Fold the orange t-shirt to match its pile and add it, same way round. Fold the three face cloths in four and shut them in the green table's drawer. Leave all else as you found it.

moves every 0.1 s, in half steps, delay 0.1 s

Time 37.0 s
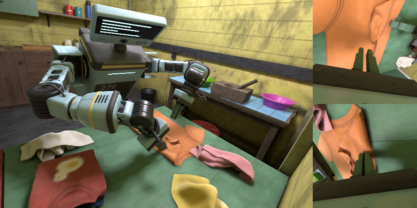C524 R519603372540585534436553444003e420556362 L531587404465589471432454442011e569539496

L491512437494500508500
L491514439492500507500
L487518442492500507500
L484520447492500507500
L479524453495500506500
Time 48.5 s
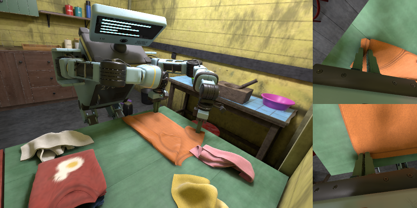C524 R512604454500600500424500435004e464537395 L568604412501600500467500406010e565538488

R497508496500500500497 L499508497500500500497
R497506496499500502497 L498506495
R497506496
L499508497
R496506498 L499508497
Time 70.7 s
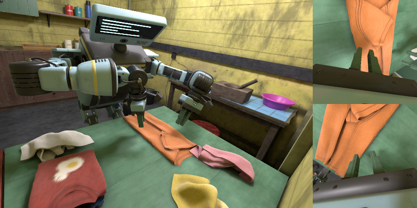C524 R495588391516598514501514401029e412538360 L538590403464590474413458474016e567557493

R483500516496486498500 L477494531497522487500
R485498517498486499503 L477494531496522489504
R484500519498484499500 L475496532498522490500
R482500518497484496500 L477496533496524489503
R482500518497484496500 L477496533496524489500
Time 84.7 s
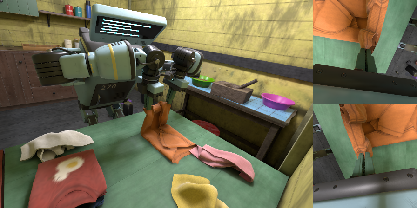C524 R502570392500599515565511425004e428530367 L526570413485599502435489575002e561537480

R535504462503500499500e526506511 L533504461
R535508462503500499500e526508511 L535508462499500502500
R533516461502502501500e529510513 L532516463501500503500
R536520460503502499500e529508515 L532520463500498504500
R534524464503500499500e530514515 L532526464
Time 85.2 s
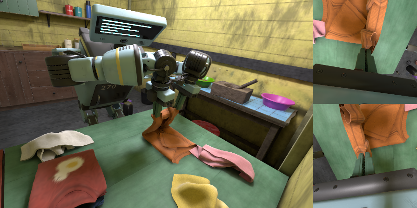C524 R510573382500598518564514425004e434532370 L535572403482598503436486575002e557538475

R531526466503500499500e530514515 L531528466501500503500
R528528467504500500500 L527530469501500503500
R528532467 L524532470501500503500
R526538471502500501500 L523538472500500504500
R524542474502502501500 L522542475
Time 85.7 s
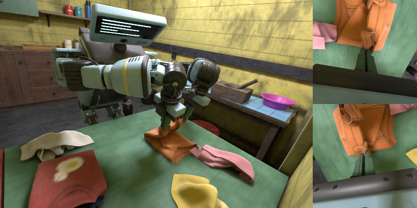C524 R520581372500598522565517425004e445537376 L543581393479598504436483575002e550542466

R521544477504502500500 L521546477501498503500
R516546481 L516546481501498503500
R513548484503500499500 L511546488500500504500
R510546489503500499500 L509544491
R507542495 L506542492501500503500
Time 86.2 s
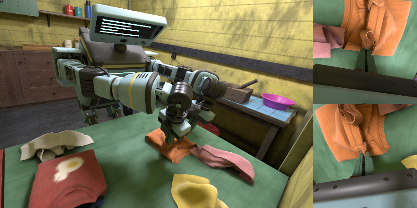C524 R524592367500597525564519426004e452543381 L548592389475597504436480574002e546546462

R505532496502500501500 L503532495
R504524497 L501522498
R502512501 L502512501500498500500
hold
hold
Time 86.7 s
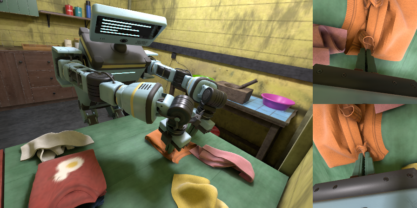C524 R525600366499596527564521426004e455547384 L549600388474596505436479574002e543550460

hold
R502498496500500500503 L501498498500500500504
R505494496500500500508 L503494495500500500509
R507494495 L504494493
R506494492500500500510 L505496494500500500510
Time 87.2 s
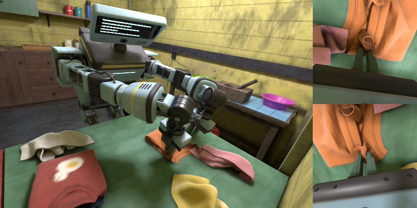C524 R525599365499596527564521426012e456547385 L549599387474596505436479574011e542550459

R505496494 L508498493
R504498497500500500505e535496549 L508496493500500500505
R501494498e519494528 L505492496
R498490499e496494495 L505488498
R498482495 L504484500
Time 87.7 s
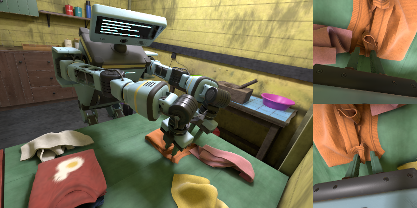C524 R526598365499596527564521426027e464546395 L551598386474596505436479574026e537548455

R497478496500500500503 L502480501500502500504
R500480500 L504482502
R500486500 L503486499
L500492500
R500498500
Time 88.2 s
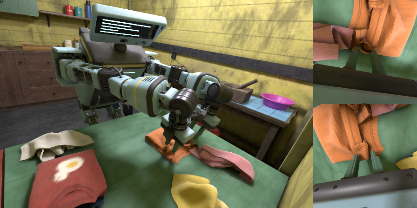C524 R526593364500596527564521426030e463543393 L552593386474596505436479574030e535545454

hold
hold
hold
hold
R502498501499504502503e510494512 L502498501
R502496501497506501500e519492525 L503496504
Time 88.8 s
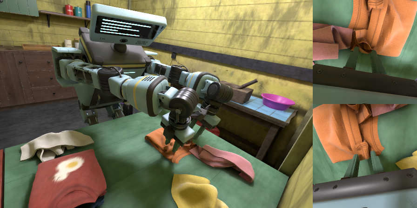C524 R526593364499596527563521426031e463543393 L552593386474596505436479574030e536545454

R502496501497504501500e515496519 L502496505498500499500
L501498503
hold
hold
R500500500500500500504
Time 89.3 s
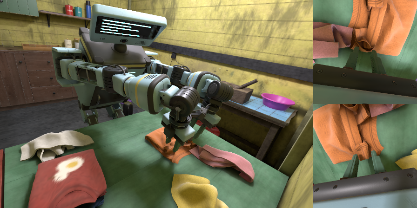C524 R526592364500597525561520424033e466542398 L552592386474597504436480574030e539545456

R503498499500504500500e482502473 L501500503
R502496501499506502500e457498442 L504496505
R497494505497508501500e450492434 L504494505
R495496509499510502500 L502494505498500499500
R501488507497512501505 L504492511497500496500
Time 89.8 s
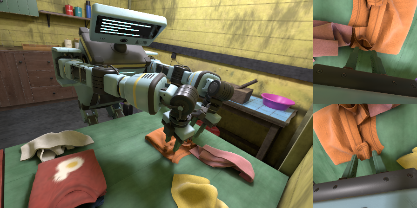C524 R526591364500597524557519420037e459542388 L552591387474597504436480574030e540545457

R500490509494516504500 L507492517
R501482512492520503506 L509484518496500498500
R498484513492524503500 L507482517495500497500
R500486513494524504505e487482486 L508484520
R500490513493524505500e492480494 L508486520496500498500
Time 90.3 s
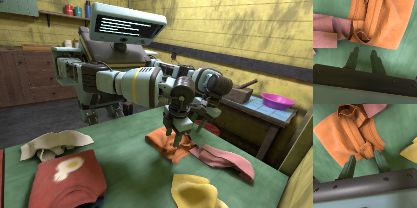C524 R526587368501599517539515409053e452538381 L554587392477597501436484575030e550545466

R500492513493524505505 L510488521497500496500
R502492514494524504500 L508486520496500495500
R500498513496524503504 L508490520
R501500512496524503500 L510492521496498498500
R503502513497524501504 L508494520496498498500
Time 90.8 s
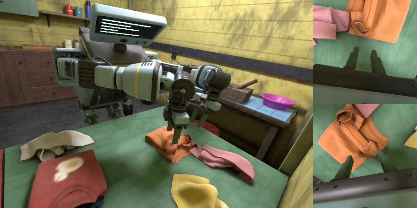C524 R527586371501599511517511402062e450535380 L557584398480598497435489575030e557545474

R503500515497524501500 L508494520496500498500
R502500514499526502504 L507496522496502498500
R503500515498526504500 L507498522499500497500
R503502515496524503504 L507498522499500497500
R503502515497524501500 L508498520
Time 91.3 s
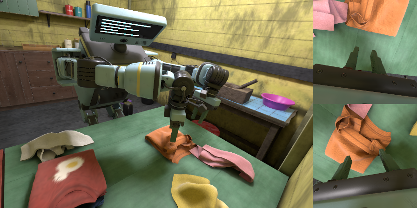C524 R528586376502600508493508401074e450534380 L559583403482598495435493575030e562546481

R502502514499524502504e497492501 L509498522499500497500
R503500515499524502500e504488505 L507498522
R503502515496526503505 L509498522499500497503
R504502513496526503500 L509498522e512494529
R503502515499524502504 L507500522499500497500
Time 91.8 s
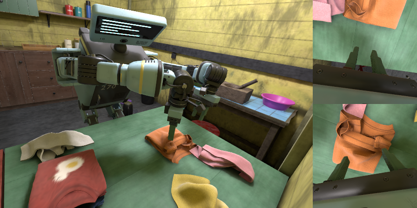C524 R528587379502600505471505404083e450533380 L561583409484599494435495576033e565547486

R502502514499524502500 L507498522
R502504514497524501504 L507498522498500499500
R503504513496524503500 L509498522498500499500
R501506512496526503504 L508500524499500497500
R501506512499526502500 L508500524499500497500
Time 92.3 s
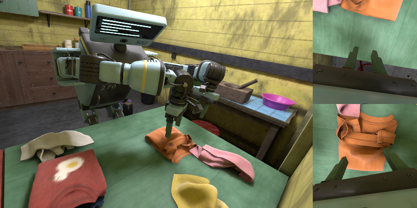C524 R529588383501600502449502414095e451532381 L563582415486599492435497576033e568546493

R499506511499524502504 L508500524499500497503
R499506511497524501500 L509500522499500497500
R499508511497524501500 L509500522
R498516508499522502500 L507498522499500497500
R497522505499518502500e502500501 L506498519
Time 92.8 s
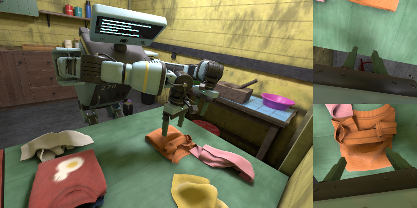C524 R529590386500600500431500428099e451532382 L565582421488599491435499576036e570547500

R498524504500514500500 L503500513
R498518504500508500500 L503500508
R497512501500504500500
hold
hold
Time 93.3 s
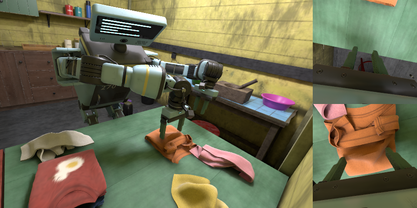C524 R528595387500600500424500435099e451533382 L566582424489599491434500576036e571547503

hold
R500504500
R501512498
R500522500
R502524501
R500524500
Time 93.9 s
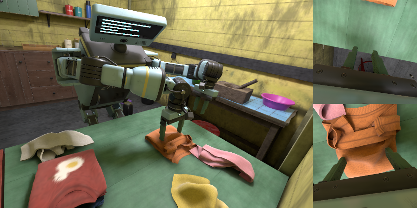C524 R528597386500600500424500435099e451534381 L566582424489599491435500576036e571547503

R500524500
R500522500
R500514500
R500504500
hold
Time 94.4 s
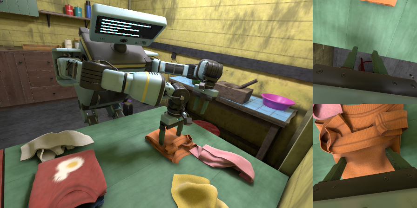C524 R528602387500600500424500435098e452537381 L566582424489599491435500576036e571547503

L500502500
hold
R497504501
R494504504
R490502506
R485502508
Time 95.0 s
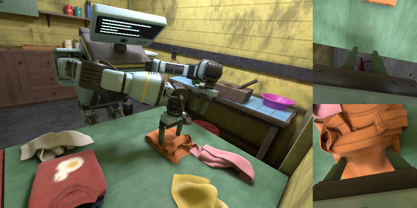C524 R528602387500600500424500435099e451537381 L566582424489599491435500576036e571547503

R481504511
R478504511
R478502511502498501500
R481502511502490501500
R482504509499482502500
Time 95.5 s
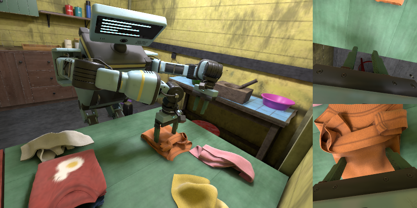C524 R523602390501600500425500434099e447536377 L566582424489599491435500576036e571547503

R482504509499474502500
R482502509502468501500
R484504510502464501500
R484504510500464500500
R485502508500464500500
